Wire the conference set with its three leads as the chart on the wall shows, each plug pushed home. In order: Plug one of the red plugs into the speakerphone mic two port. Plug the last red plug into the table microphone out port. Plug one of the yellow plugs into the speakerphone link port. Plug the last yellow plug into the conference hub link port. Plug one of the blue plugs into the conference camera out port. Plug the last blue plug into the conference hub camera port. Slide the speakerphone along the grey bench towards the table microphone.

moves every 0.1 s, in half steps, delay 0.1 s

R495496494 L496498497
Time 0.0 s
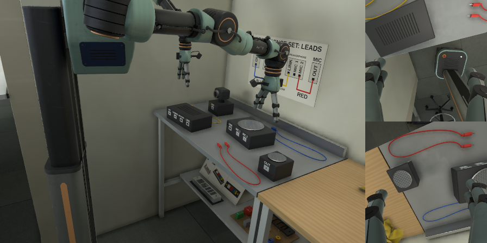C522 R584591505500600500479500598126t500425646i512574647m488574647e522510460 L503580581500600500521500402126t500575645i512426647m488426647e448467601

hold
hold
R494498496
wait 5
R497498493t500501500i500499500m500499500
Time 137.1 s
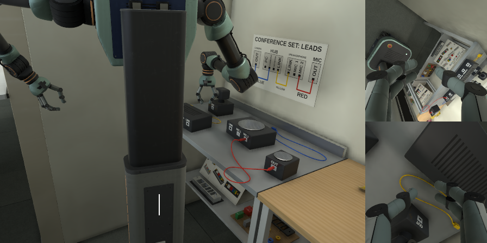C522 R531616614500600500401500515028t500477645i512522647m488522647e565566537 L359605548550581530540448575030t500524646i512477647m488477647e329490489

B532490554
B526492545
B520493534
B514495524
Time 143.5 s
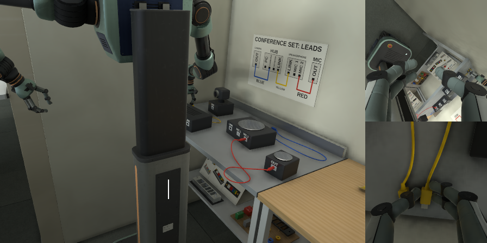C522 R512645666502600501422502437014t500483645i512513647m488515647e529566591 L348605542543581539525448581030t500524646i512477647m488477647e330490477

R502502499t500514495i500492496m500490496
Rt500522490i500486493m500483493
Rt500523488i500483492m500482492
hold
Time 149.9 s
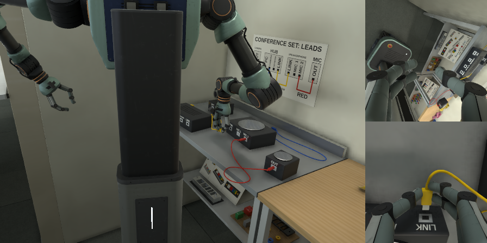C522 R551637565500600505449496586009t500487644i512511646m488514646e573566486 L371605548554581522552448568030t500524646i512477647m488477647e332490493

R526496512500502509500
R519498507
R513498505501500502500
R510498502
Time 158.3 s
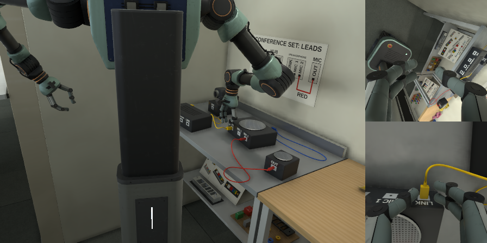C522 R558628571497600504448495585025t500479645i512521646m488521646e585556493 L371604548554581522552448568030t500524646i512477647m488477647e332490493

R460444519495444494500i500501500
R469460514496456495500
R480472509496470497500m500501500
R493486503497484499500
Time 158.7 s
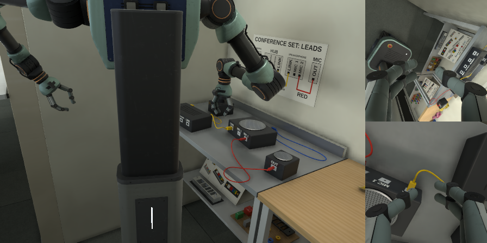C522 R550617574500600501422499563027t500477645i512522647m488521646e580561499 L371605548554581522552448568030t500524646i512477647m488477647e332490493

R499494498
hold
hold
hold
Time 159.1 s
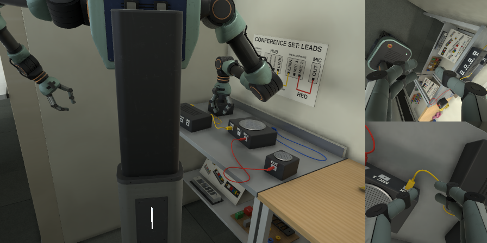C522 R550616574500600500419500559028t500477645i512522646m488522646e578563500 L371605548554581522552448568030t500524646i512477647m488477647e332490493

hold
B503499504
B514497517
B528495534
B540493549
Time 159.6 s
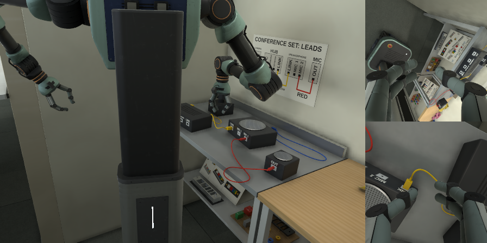C522 R548616577500600500418500557028t500477645i512522646m488522646e578563505 L370604547553581523550447569030t500524646i512477647m488477647e332489493

B549491560
B554490566
B552491563
B548492558
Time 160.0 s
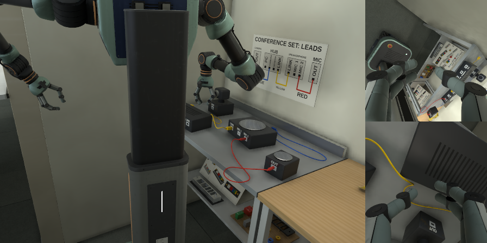C522 R528616610500600500410500543028t500477645i512522646m488522646e570563542 L358605550549582531538448576030t500524646i512477647m488477647e330489489

B537494546
B523496530
B510498515
hold
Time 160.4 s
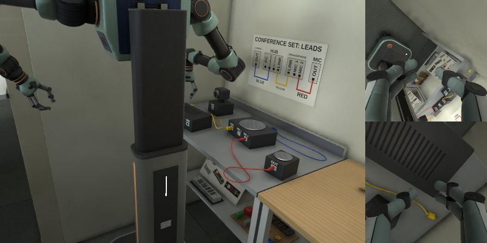C522 R507617634500600499405501530028t500477645i512522646m488522646e559562572 L347605551544581538527448581030t500524646i512477647m488477647e328490485

hold
hold
hold
hold
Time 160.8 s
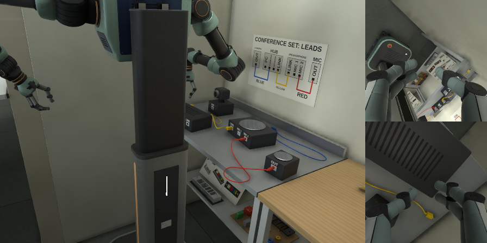C522 R507616632500600500404500529028t500477645i512522646m488522646e558562573 L347604549544581539526447581030t500524646i512477647m488477647e328490485

hold
hold
hold
R505498496
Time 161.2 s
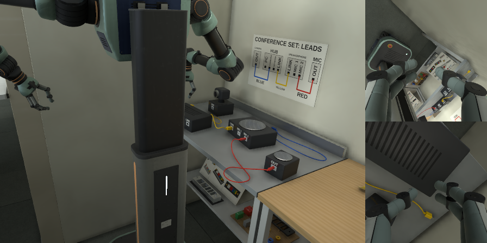C522 R506616634500600500404500529028t500477645i512522646m488522646e558563573 L347605550544581538526448581030t500524646i512477647m488477647e328490485

R504500503500498500500
R505504524504488498500
R509506547508476494500
R514510568512460488500
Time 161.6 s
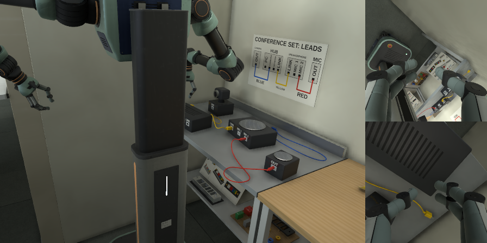C522 R507617635501600501403500526028t500477645i512522646m488522646e557563574 L347604549544581538526448581030t500524646i512477647m488477647e328490485

R519512582513450485500
R520510585511444481500
R520508581508442479500
R517510578503438474500
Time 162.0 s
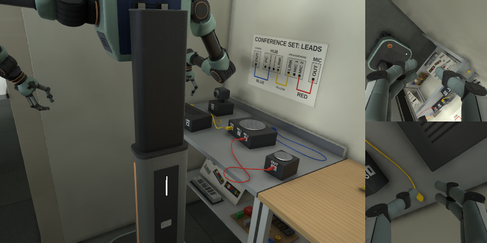C522 R511619653509599510401510492028t500477645i512522646m488522646e548567579 L347605550544581538526448581030t500524646i512477647m488477647e328490485

R515512570501440475500
R509524542501462484500
R506532517500482491500
R503524501
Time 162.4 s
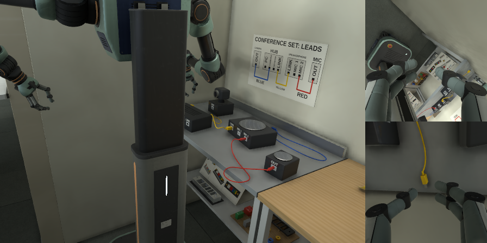C522 R514623667519597516414524455028t500477645i512522646m488522646e537569585 L347605550544581538526448581030t500524646i512477647m488477647e328490485

hold
hold
hold
R503512501503496496500t500503500i500496500m500496500
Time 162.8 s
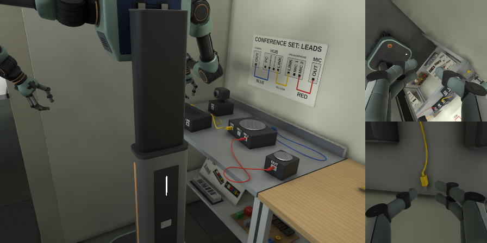C522 R514626667520597517415526453028t500477645i512522646m488522646e535570585 L347605549544581538526448581030t500524646i512477647m488477647e328490485

R504528503506490493500t500504500i500495500
R506544504508486489500t500504500m500495500
R511550504509484487500t500504500i500496500m500495500
R508550503509486487500i500498499m500498499
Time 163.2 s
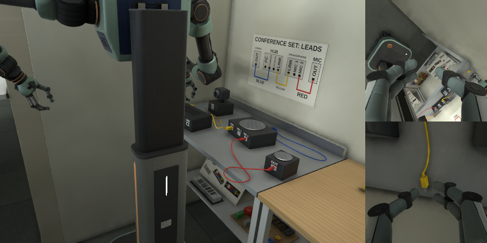C522 R514632668524595522420531449021t500481645i512518647m488519646e533571583 L347605550544581538526448581030t500524646i512477647m488477647e328490485

R508544503508488489500t500510497i500492498m500493498
R504534500t500502499i500498499m500498499
R502522499t500508497i500493498m500493498
R500510500t500496502i500503501m500502501
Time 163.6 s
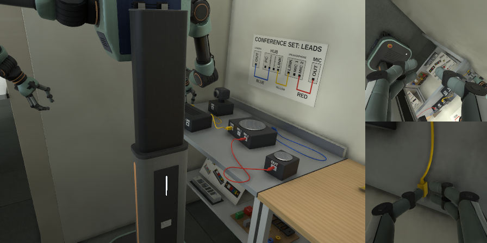C522 R516641669528592528427540444008t500487644i512512645m488513645e529574580 L347605550544581538526448581030t500524646i512477647m488477647e328490485

R502504499
R502504499500500500500i500504502
Rt500496502m500502501
hold
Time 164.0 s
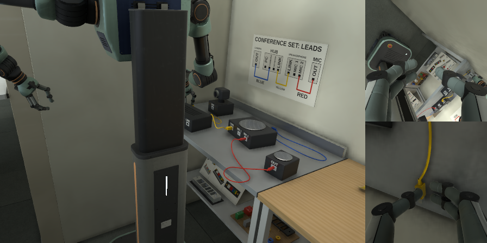C522 R515643669529591529427540445012t500485645i512515646m488514646e528574580 L347605549544581538526448581030t500524646i512477647m488477647e328490485

hold
Rt500498501
Rt500499501
hold
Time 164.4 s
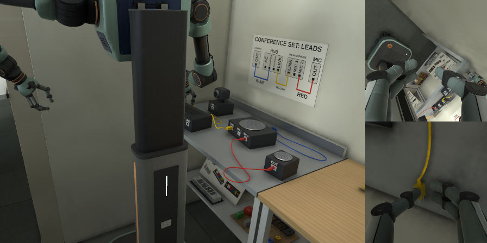C522 R515643669529591529427540445016t500483646i512515647m488515646e528574580 L347605549544581538526448581030t500524646i512477647m488477647e328490485

R506502499500500500500
R510502502503500496500t500501500
R513504505
R512502507500500500500
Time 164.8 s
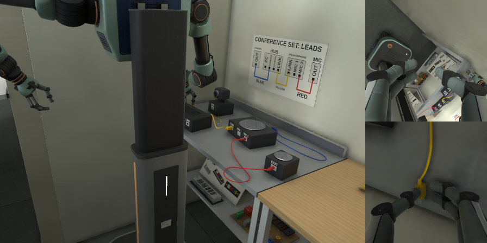C522 R516643670530591530428542445016t500483646i512515647m488515646e528574580 L347605549544581538526448581030t500524646i512477647m488477647e328490485

R514500507495500504500
R514502507494500510500
R514504507491500513500t500501499
R514504507488500517500
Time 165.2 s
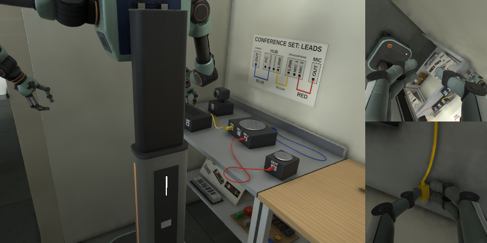C522 R518643671528592528427539444015t500483646i512515647m488515646e530573582 L347605549544581538526448581030t500524646i512477647m488477647e328490485

R512506507485500520500
R512506507482500524500
R511508506478500528500t500502500
R514504507477500531500t500502500
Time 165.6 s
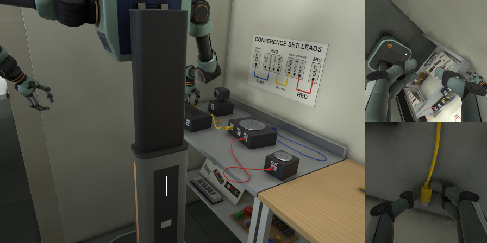C522 R520644673515597518423523441015t500483645i512515646m488515647e534569588 L347605549544581538526448581030t500524646i512477647m488477647e328490485

R511504506481500525500
Rm500499500
hold
hold
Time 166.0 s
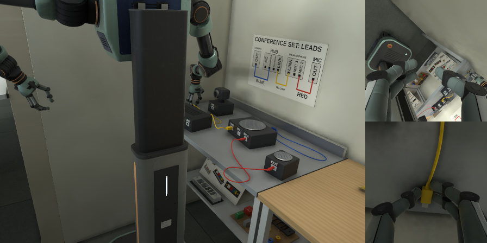C522 R522645674499600505421502439014t500484646i512515646m488516647e535564595 L347605549544581538526448581030t500524646i512477647m488477647e328490485

Ri500497501m500499500
Ri500496500
Ri500495500
Ri500494500
Rt500505498i500496499m500496499
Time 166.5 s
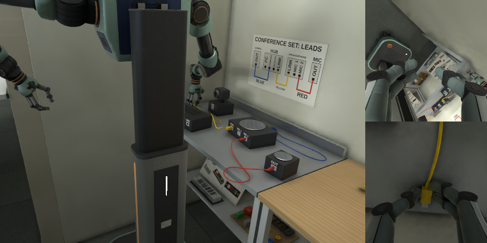C522 R522645674499600505421502439014t500484646i512513647m488516647e535564595 L347605549544581538526448581030t500524646i512477647m488477647e328490485

Rt500515494i500490496m500489496
Rt500523489i500484492m500483493
Rt500524488i500481491m500481492
hold
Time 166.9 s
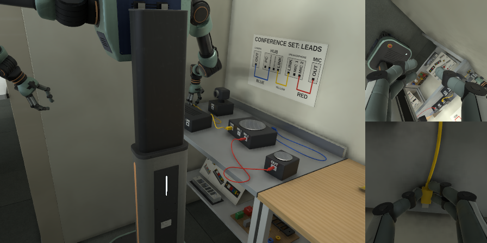C522 R522645674499600505421502439010t500486645i512511646m488514646e535564595 L347605549544581538526448581030t500524646i512477647m488477647e328490485

hold
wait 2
R504486498
R504470498501502502500
R511446499503506501500
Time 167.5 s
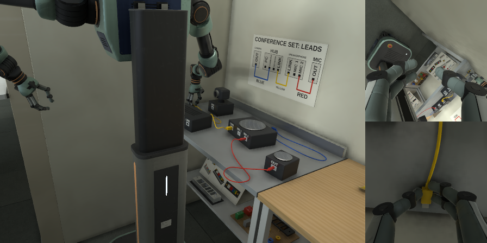C522 R522644674499600505421502439009t500487645i512511646m488514647e536564595 L347605550544581538526448581030t500524646i512477647m488477647e328490485

R517428494503512501500
R525420488503522501500
R526418481503528501500
R522422472501528502500
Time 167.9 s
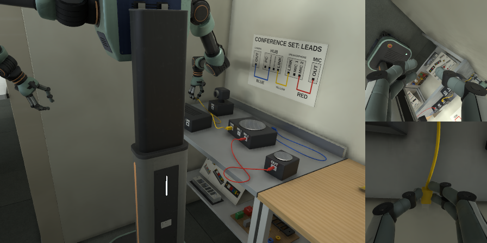C522 R525630673499600508415503447009t500487645i512511646m488514647e546561592 L347605550544581538526448581030t500524646i512477647m488477647e328490485

R517424461498528501500
R514436445496528497500
R513446430494528492500
R518460412491528485500
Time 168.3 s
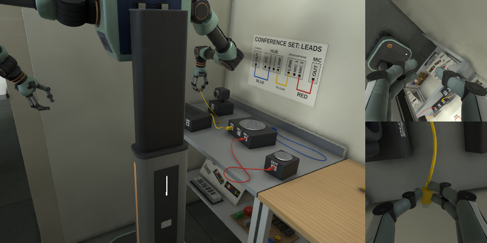C522 R529615665501600508406504466009t500487645i512511646m488514647e562552588 L347605550544581538526448581030t500524646i512477647m488477647e328490485

R526472400488530479500
R532482394490530474500
R535490391490530474500
R521494389486526480500
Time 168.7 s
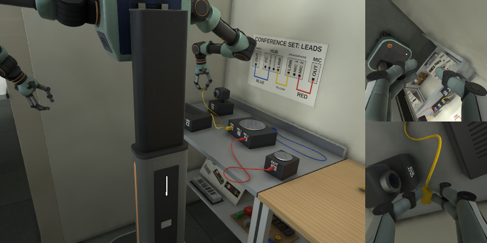C522 R534608645517599500402517486009t500487645i512511646m488514647e574539584 L347605549544581538526448581030t500524646i512477647m488477647e328490485

R500498401480520494500
R460504444474508519500
R430506491472496544500
R430504515479492545500
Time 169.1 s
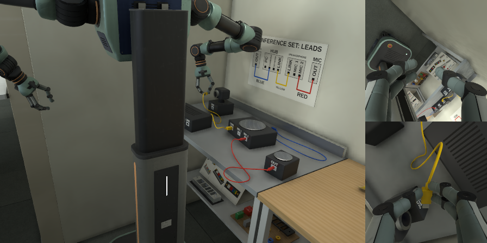C522 R533608625519597484402519497009t500487645i512511646m488514647e579532583 L347604549544581538526448581030t500524646i512477647m488477647e328490485

R452500516489494534500
R475498507497496517500
R493496499500498504500
R500498496501500502500
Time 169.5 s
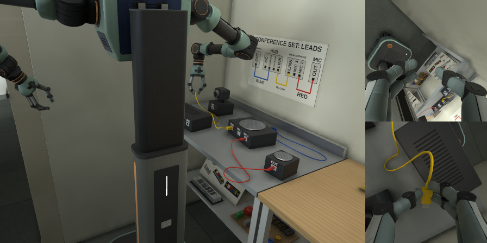C522 R521608628496597475401494492009t500487645i512511646m488514647e575539583 L347605550544581538526448581030t500524646i512477647m488477647e328490485

hold
hold
hold
hold
